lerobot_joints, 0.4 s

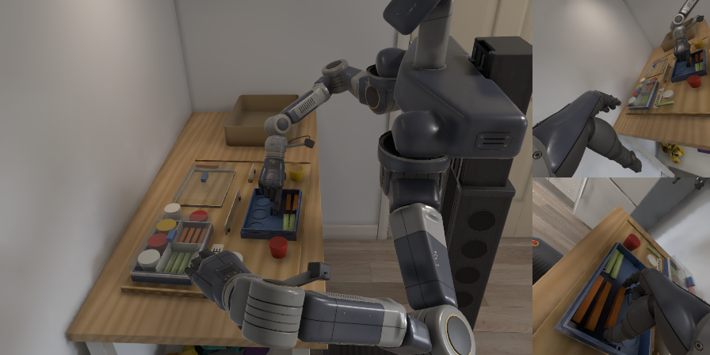R joints 59 81 -109 104 106 -48 -58, 395 -133 34, 6 0 -100, 1 100 0, 57, tips 15 -2 125, 15 95 126, 6 45 63, -10 43 56, -22 42 51. L joints -91 -66 132 79 113 -97 -58, 403 438 249, 26 -31 -91, -59 70 -41, 96, tips 15 12 123, 21 -106 124, 4 -106 125, -13 -107 122, -28 -104 102. Torso joints 539. Base. Camera 230 926 788, 15 -84 -52, -99 -14 -6
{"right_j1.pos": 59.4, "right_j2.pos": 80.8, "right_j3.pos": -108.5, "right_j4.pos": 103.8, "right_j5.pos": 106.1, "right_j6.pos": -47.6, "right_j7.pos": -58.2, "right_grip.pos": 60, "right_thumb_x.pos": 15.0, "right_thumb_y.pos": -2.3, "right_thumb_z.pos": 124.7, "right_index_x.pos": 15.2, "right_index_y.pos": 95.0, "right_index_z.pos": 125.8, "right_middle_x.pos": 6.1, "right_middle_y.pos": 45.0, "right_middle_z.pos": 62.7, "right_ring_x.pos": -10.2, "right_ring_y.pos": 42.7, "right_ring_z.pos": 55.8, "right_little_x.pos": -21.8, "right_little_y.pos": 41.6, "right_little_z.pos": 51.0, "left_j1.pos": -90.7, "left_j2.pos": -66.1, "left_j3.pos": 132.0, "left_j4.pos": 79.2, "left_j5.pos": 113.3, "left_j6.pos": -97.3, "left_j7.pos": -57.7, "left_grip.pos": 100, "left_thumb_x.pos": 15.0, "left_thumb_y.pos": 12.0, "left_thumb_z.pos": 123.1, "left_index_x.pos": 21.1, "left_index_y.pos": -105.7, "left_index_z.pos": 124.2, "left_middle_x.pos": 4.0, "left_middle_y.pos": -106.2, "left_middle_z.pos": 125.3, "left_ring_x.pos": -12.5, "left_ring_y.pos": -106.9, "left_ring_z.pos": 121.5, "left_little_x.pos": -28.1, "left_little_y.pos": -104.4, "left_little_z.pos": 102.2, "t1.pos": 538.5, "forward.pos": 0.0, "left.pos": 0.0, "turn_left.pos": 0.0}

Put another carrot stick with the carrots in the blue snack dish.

{"right_j1.pos": 59.4, "right_j2.pos": 80.8, "right_j3.pos": -108.5, "right_j4.pos": 103.9, "right_j5.pos": 106.1, "right_j6.pos": -47.6, "right_j7.pos": -58.1, "right_grip.pos": 65, "right_thumb_x.pos": 14.6, "right_thumb_y.pos": -6.2, "right_thumb_z.pos": 124.6, "right_index_x.pos": 15.1, "right_index_y.pos": 97.9, "right_index_z.pos": 126.0, "right_middle_x.pos": 6.1, "right_middle_y.pos": 44.5, "right_middle_z.pos": 63.0, "right_ring_x.pos": -10.4, "right_ring_y.pos": 43.0, "right_ring_z.pos": 55.4, "right_little_x.pos": -21.1, "right_little_y.pos": 40.8, "right_little_z.pos": 51.7, "left_j1.pos": -90.7, "left_j2.pos": -66.1, "left_j3.pos": 132.0, "left_j4.pos": 79.2, "left_j5.pos": 113.3, "left_j6.pos": -97.3, "left_j7.pos": -57.7, "left_grip.pos": 100, "left_thumb_x.pos": 15.0, "left_thumb_y.pos": 12.0, "left_thumb_z.pos": 123.1, "left_index_x.pos": 21.1, "left_index_y.pos": -105.7, "left_index_z.pos": 124.2, "left_middle_x.pos": 4.0, "left_middle_y.pos": -106.2, "left_middle_z.pos": 125.3, "left_ring_x.pos": -12.5, "left_ring_y.pos": -106.9, "left_ring_z.pos": 121.5, "left_little_x.pos": -28.1, "left_little_y.pos": -104.4, "left_little_z.pos": 102.2, "t1.pos": 538.5, "forward.pos": 0.0, "left.pos": 0.0, "turn_left.pos": 0.0}
